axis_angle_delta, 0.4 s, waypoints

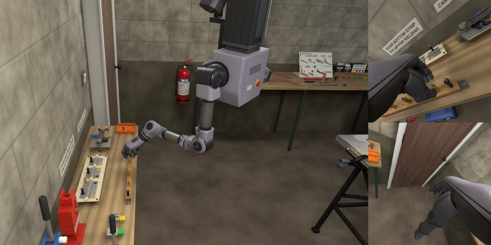R 454 -396 1216, 0 0 -100, 100 0 0, 96, tips 15 -12 123, 26 105 124, 5 106 125, -16 106 122, -40 102 103. L 421 383 920, 8 11 -99, -56 -82 -13, 25, tips 15 -27 124, 22 -66 125, 5 -67 126, -11 -40 66, -27 -37 59. Base. Camera -654 1324 1892, 53 -71 -46, -78 -62 5

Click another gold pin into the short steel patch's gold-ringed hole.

right position: 0.0 0.0 0.0
left position: 0.0 0.0 -2.4; rotation: -0.79 0.48 -0.38 0.2; gripper: 2.5; thumb: 0.0 0.1 0.0; index: 0.0 0.0 0.0; middle: 0.0 0.0 0.0; ring: 0.0 0.0 0.0; little: 0.0 0.0 0.0
base: 0.0 0.0 0.0
